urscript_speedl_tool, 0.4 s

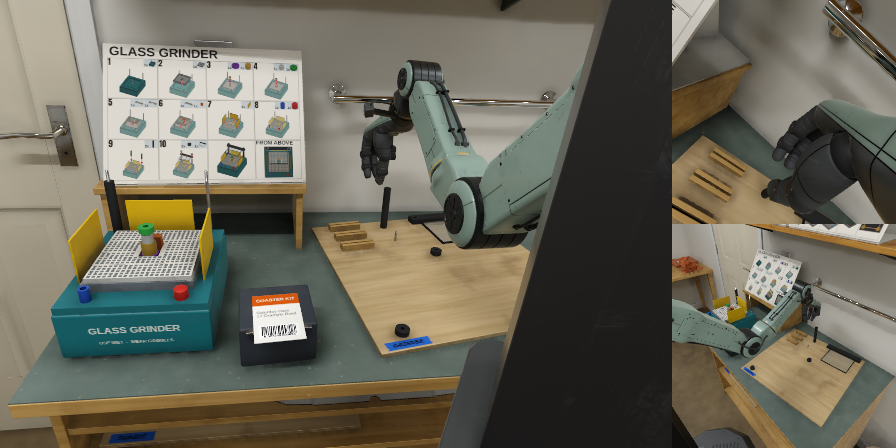R 112 341 974, 0 100 -1, -30 1 96, 24, tips 19 34 149, 31 77 150, 8 78 150, -13 49 79. Base. Camera 509, 2 44 90, 100 -5 0

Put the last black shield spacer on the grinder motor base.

speedl(in_tool([-0.106, 0.054, 0.038, 0.00, 0.00, 0.00]), a=5)
rq_move(202)
set_thumb([0.000, 0.000, 0.000])
set_index([0.000, 0.000, 0.000])
set_middle([0.000, 0.000, 0.000])
set_ring([0.000, 0.000, 0.000])
set_base([0.000, 0.000, 0.000])
